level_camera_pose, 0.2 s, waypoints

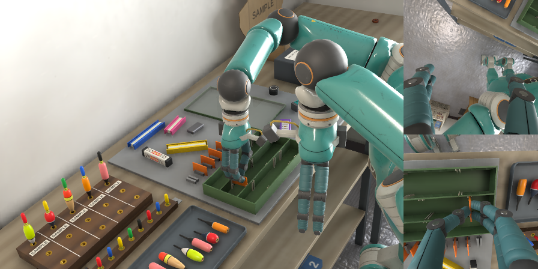R 18 781 962, -1 99 -10, -57 -9 -81, 0, tips 0 -8 145, 12 7 146, -12 7 146. L 135 567 636, 0 100 0, 28 0 96, 126, tips 0 75 145, 12 -74 147, -12 -74 147. Base. Camera 1626, -5 56 83, 100 9 0
R504695490499599490443491419000t500500500i500500500m500500500 L534642409500600500528500596126t500500500i500500500m500500500 B500500500

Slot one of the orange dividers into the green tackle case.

R505697490496600493443491418000t500514493i500489495m500489495
